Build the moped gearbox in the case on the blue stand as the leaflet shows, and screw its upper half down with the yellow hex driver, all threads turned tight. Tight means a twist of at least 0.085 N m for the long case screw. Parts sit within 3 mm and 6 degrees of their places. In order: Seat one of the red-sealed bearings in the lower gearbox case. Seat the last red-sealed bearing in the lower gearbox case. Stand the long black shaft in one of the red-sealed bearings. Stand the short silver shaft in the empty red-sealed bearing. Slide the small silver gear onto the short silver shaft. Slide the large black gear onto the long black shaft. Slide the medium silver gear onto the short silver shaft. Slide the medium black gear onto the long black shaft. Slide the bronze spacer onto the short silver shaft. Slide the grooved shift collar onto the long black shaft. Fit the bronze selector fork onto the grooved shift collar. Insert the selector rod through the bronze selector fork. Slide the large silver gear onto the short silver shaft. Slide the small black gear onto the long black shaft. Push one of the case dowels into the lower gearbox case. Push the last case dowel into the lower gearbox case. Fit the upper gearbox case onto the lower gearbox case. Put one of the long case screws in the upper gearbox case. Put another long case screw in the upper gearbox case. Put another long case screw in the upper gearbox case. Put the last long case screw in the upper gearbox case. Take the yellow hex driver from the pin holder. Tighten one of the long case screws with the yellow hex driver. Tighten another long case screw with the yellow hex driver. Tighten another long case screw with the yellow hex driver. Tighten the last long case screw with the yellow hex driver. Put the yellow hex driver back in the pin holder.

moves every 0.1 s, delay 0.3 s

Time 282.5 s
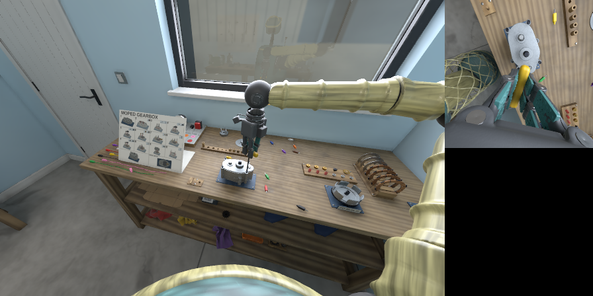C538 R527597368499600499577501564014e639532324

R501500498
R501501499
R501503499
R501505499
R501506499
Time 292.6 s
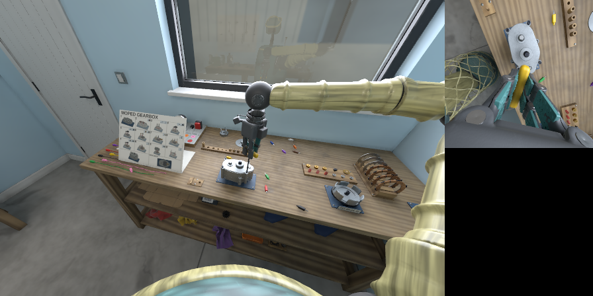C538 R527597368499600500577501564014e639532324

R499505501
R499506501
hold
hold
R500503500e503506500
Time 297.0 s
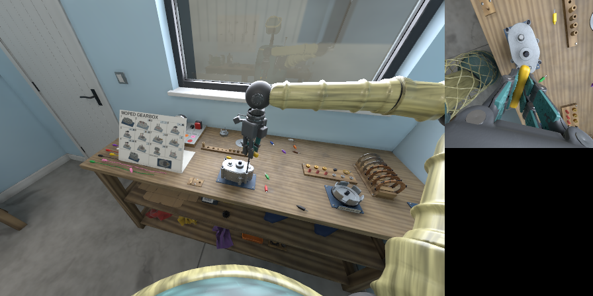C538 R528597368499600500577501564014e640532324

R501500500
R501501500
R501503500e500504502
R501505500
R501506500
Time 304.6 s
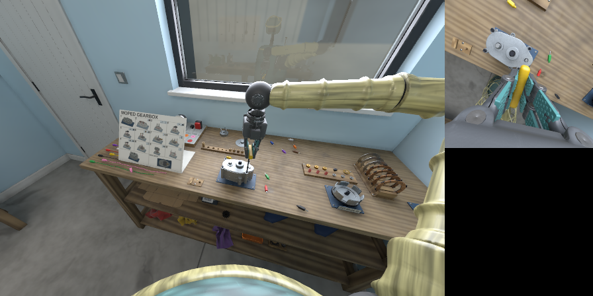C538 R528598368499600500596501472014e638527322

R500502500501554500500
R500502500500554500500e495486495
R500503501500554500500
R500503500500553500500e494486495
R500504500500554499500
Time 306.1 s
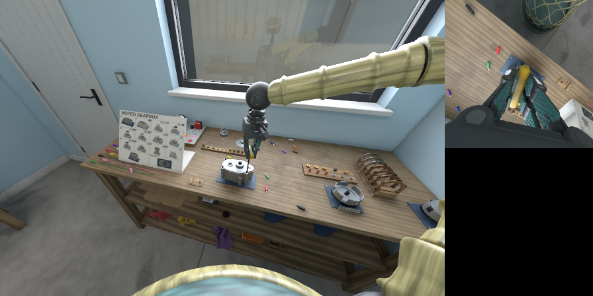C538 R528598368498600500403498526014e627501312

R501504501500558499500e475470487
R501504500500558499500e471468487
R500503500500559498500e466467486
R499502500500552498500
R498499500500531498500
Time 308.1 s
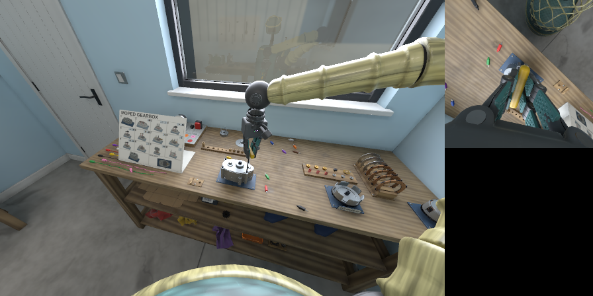C538 R527597368499600500406499467014e631508315

R500500501500448500500
R500500500500448500500e506517507
R499500500500448500500
R499500499501448499500e505516506
R500500499501448499500
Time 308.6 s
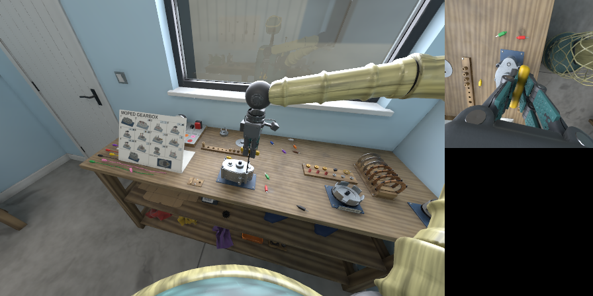C538 R527597368499600501476500403014e635517318

R500500500500448500500e505514504
R499500500500449500500
R499500500500449500500e503514505
R500500500500448499500
R500500500500447500500e502513505
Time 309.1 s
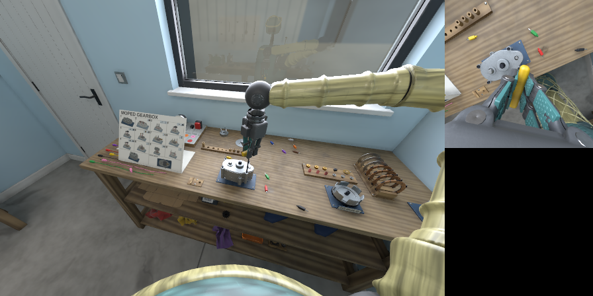C538 R527597368499600501574501433014e638525321

R500500499500448500500
R500501499500458500500e503511503
R500501500501473500500
R500502500500485500500
R499504500
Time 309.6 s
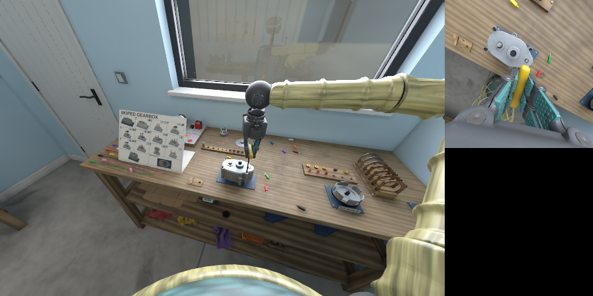C538 R528597368499600500598501519014e639531323

R499505500
hold
hold
R500504500500522500500
R500503500500543500500e499493498
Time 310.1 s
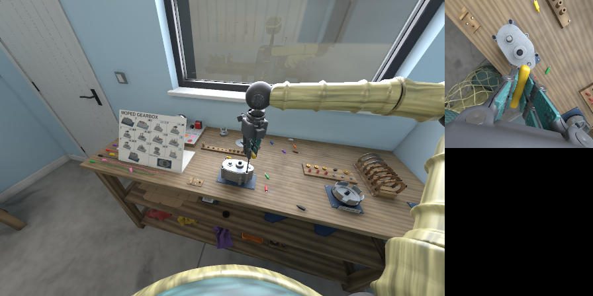C538 R528598368499600500595501532014e640532324

R500502500500551500500
R500502500500553500500e497490497
R500502500500554500500
R500502500500554500500e496488496
R500502500500554500500
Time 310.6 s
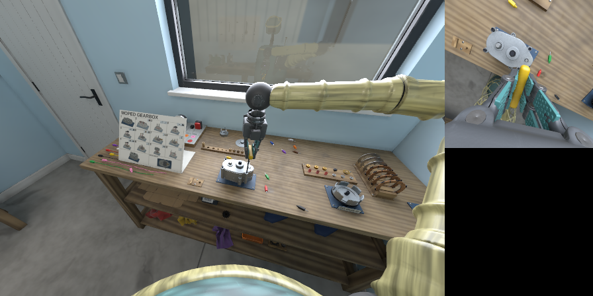C538 R528598368499600500593501464014e639528322

R500502501500553500500e495488497
R499502501500554500500
R499503501500554500500e494486496
R499503500500553500500
R500504500500553500500e495486495
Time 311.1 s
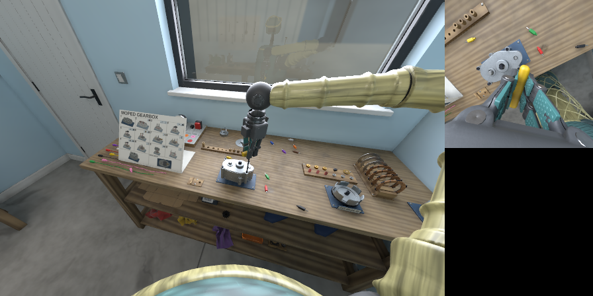C538 R528598368499600500519500402014e637521320

R500504500500554500500e494486495
R500504501500554500500e493485495
R500503501500553500500e492483494
R500503501500554500500e491482494
R500503500501555499500e489480493
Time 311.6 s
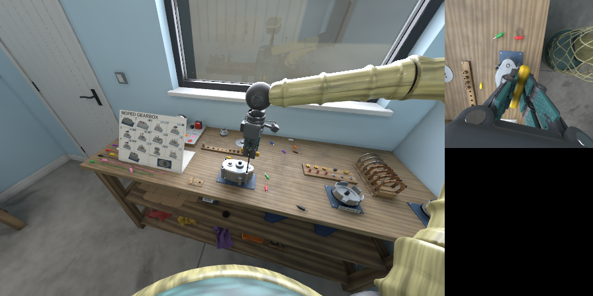C538 R528598368499600500435499424014e634513317

R500503500501554499500
R500503501500553500500e487479492
R500503501500554500500e486478492
R501503501500556499500e484476492
R500503500501556499500
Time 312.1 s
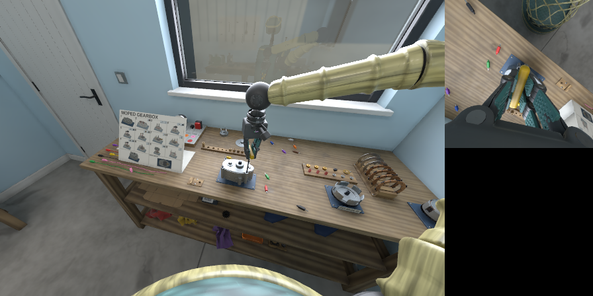C538 R528598368499600500401499513014e629503313

R500503500501556499500e478472489
R501503500500556499500
R501503501499558499500e472471488
R500503501499556499500
R499500500500537498500e475478491
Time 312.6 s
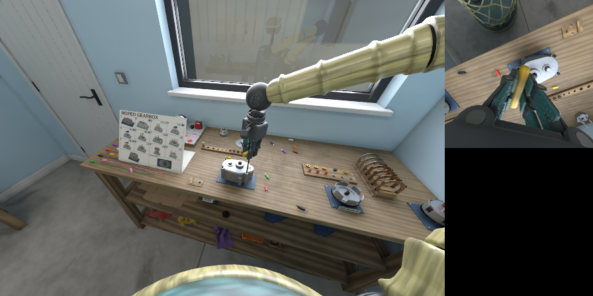C538 R528598368498600501470499596014e619489307

R498497499501512498500
R498497499501482499500e508507504
R499498500500457500500e523522512
R500500500500446500500e527530515
R500500501500444500500
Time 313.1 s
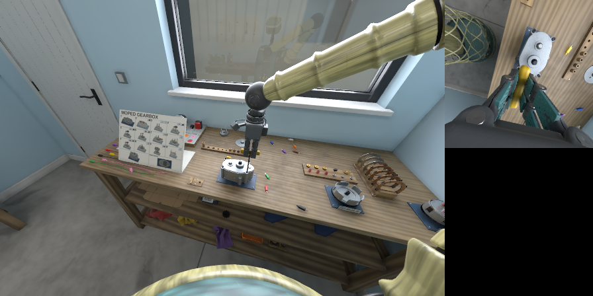C538 R527597368500600501519499598014e612482304

R499500500500444500500e522528512
R499500499500445500500e520528512
R500500500500446499500e517526512
R501500500500446499500
R500500500500446500500e513522509
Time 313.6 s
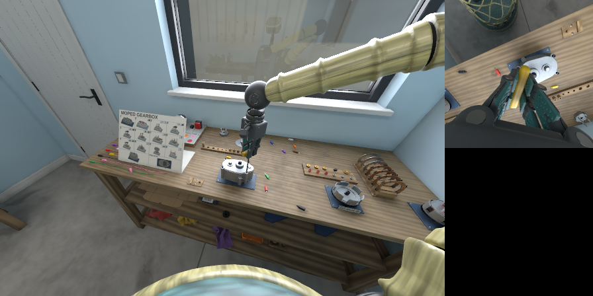C538 R527597368499600501426499568014e625497311

R499500499500446500500e512523509
R500501500500446500500
R500501500500448500500e509519507
R499500500501448500500
R499500500501448500500e507517507
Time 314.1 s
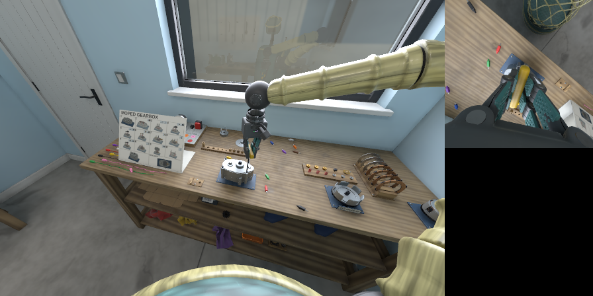C538 R527597368499600500404499472014e632509316

R500499500500448499500
R500500500500448499500e506516506
R500500500500448500500
R499500499500448500500e505515505
R499499499501448500500
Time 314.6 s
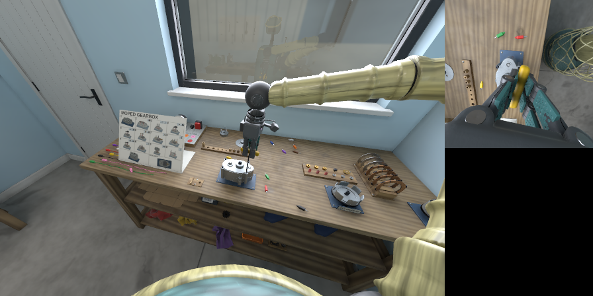C538 R527597368499600500479500402014e636518319

R499500500501449500500e504515505
R500500500500449499500
R500501500500448499500e503513505
R499500500500448500500
R500500499500448500500e503513504
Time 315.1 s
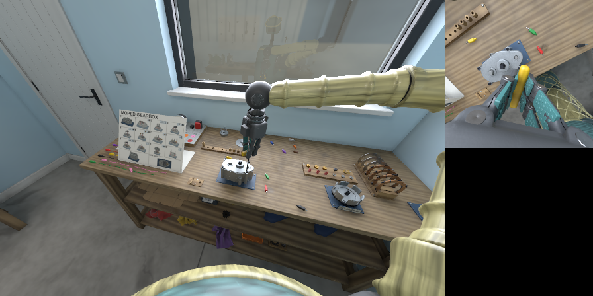C538 R527597368499600501562501422014e638526322

R500499500500448500500
R500501500500453500500e502511504
R500501500500467500500
R500502499500482500500
R499503499
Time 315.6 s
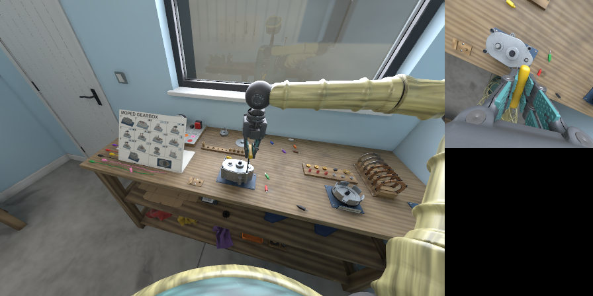C538 R527597368499600500600501508014e639532324

R499505500
R500504500500500499500
R500504500
hold
hold
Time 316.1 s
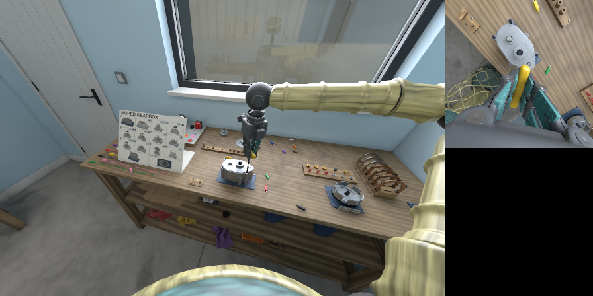C538 R528598368499600500595501532014e640533324

R500503500500522500500e499499500
R500502500500545500500
R500502500500554500500e498490497
R500502500500554500500
R500502501500553500500e497489497
R500502501499554500500
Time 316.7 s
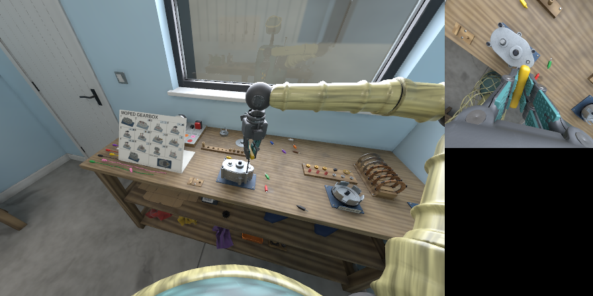C538 R528598368499600500600501490014e639531323

R500502501500554500500e496488496
R500502500500554500500
R500500500500553500500e496488496
R500500500500553500500
R499501500500553499500e494485496
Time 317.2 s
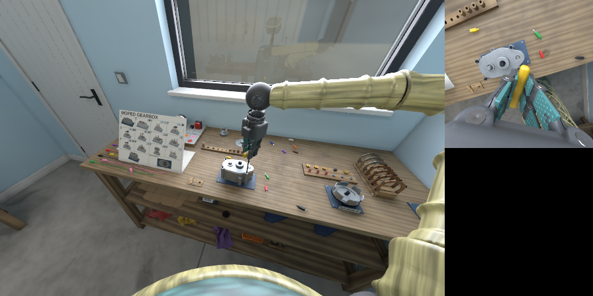C538 R528599368499600500545501411014e638524321

R499501500500553499500
R500501500501553500500e494484494
R500501500501553500500
R500501501500553500500e492484495
R500501501500553499500
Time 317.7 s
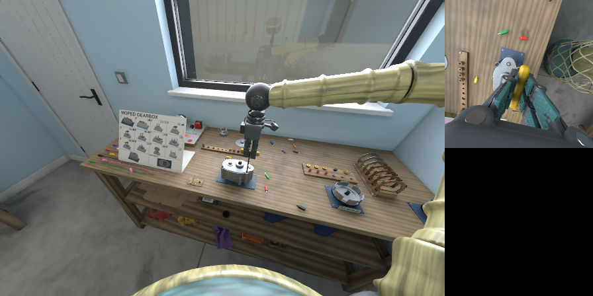C538 R528599368499600500441499420014e635516318

R500501501500552499500e491482494
R500501500501552499500
R500501500501553500500e489480492
R500501501500554499500e488480493
R500501501500554499500
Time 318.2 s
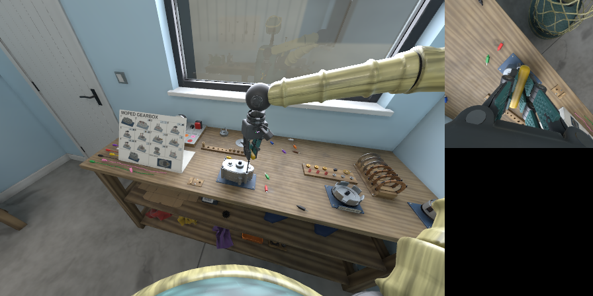C538 R528599368499600500400499506014e630506315

R500501501500555499500e483475491
R500501500501555499500
R500501500501555499500e478472489
R500501500500556499500e475471488
R499500500500554499500e472471488
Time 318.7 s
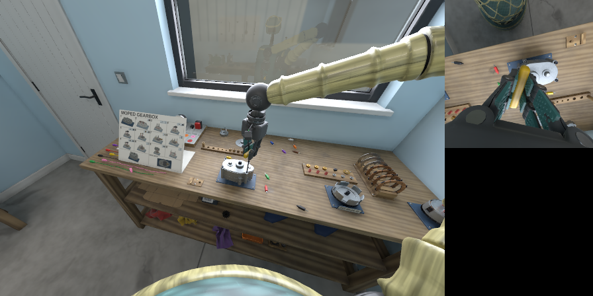C538 R528599368498600500445499583014e623494310

R498496500500534498500
R497493500500508498500
R498494500500478499500e510510504
R500497499500455500500e523524511
R501500500500444500500e526530514
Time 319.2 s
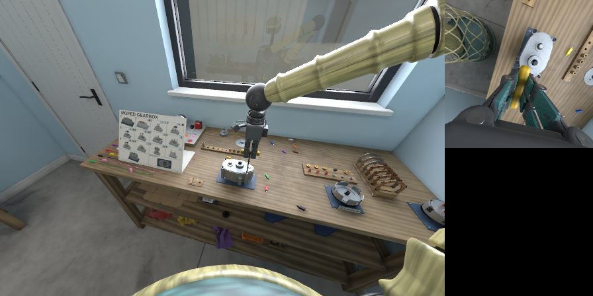C538 R527598368499600500524500597014e613483305

R500500500500443500500
R499500499500444500500e520527511
R499500499500446500500e518527511
R500501500500447500500
R500501501500446500500e513522509
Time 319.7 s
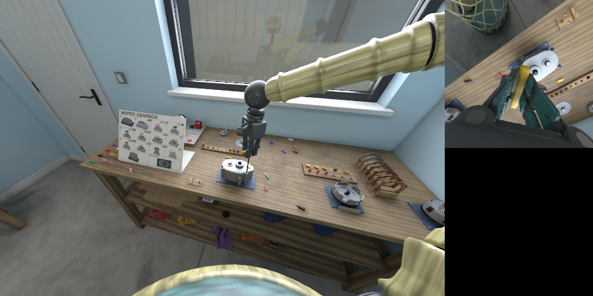C538 R527597368499600500440499580014e625497310

R500500500500446500500e513523510
R500500500500446500500e511521509
R500500500501446500500e509519507
R500500500501447499500e508518506
R499500499500448499500
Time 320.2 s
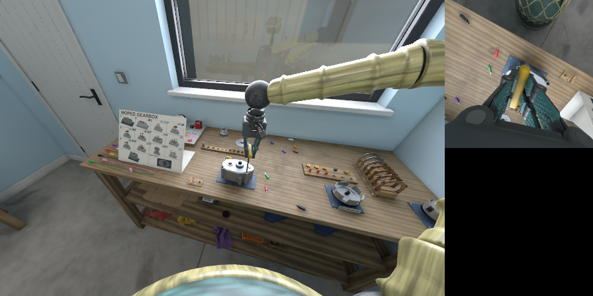C538 R527597368499600500400499490014e632510316

R499500500500449500500e506516506
R499499500500449500500
R501500500500448500500e506516506
R500500500501448500500
R499500500501448500500e505515505
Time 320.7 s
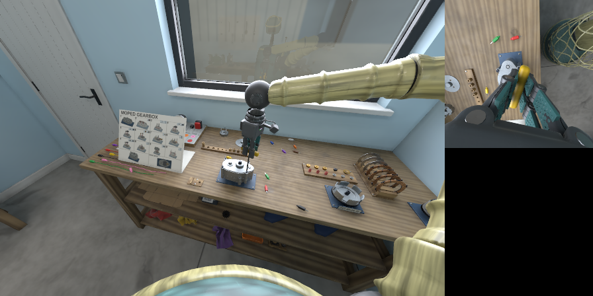C538 R527597368499600500454500411014e636518319

R499500499500448499500
R500500500500448499500e503514505
R500500500500448500500
R499500500500448500500e504514505
R499500499500448500500
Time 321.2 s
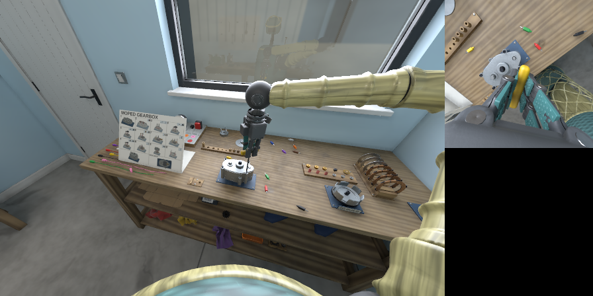C538 R527597368499600500548501412014e638526321

R499500500500448500500e503512504
R500500500501448500500
R500500500501454499500e503510503
R500500499500469499500
R499503499500483500500
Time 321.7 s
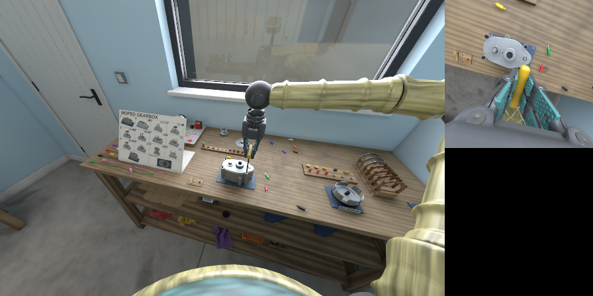C538 R528597368499600500600501501014e640532323

R499506500500493500500
R500506500
hold
hold
R500501500500521500500
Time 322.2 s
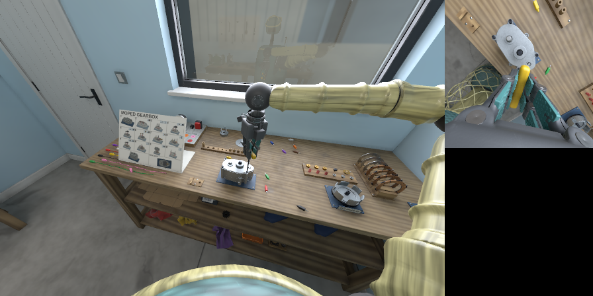C538 R528599368499600500595501532014e640535325

R500501500500543500500e499494498
R500501500500551500500
R500501500500551500500
R500501500500550500500e498490497
R500501500500551500500
